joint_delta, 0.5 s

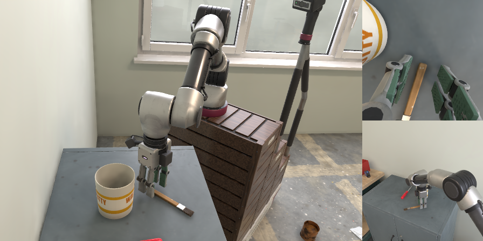R joints -22 45 75 0 61 -68, 910 110 928, -1 0 -100, -100 0 1, 45. Camera 1455 523 1536, -74 -46 -50, -57 81 10

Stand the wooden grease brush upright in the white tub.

R500507504500488500500
